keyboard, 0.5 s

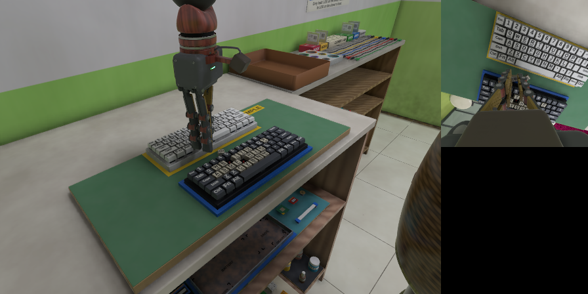R -42 286 473, 0 100 0, 44 0 90, 14. Camera 364, -2 54 84, 100 3 0

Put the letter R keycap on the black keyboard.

> d27 r12 s24 q39 x1
